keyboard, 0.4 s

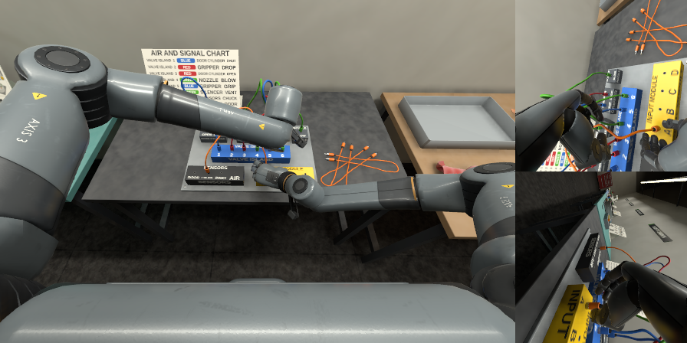R 29 620 389, 2 74 67, -96 -16 21, 25, tips 16 26 123, 25 67 125, 6 67 125, -15 71 121. L 31 486 450, -46 88 9, -50 -18 -84, 10, tips 17 -28 107, 26 -65 109, 6 -44 75, -13 -41 67. Base. Head 0 57. Camera 715, 0 84 54, 100 0 0

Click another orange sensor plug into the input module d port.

R> d13 r27 s45 k1 e2 ring 0 -1 0 L> d11 r37 s7 i1 e2
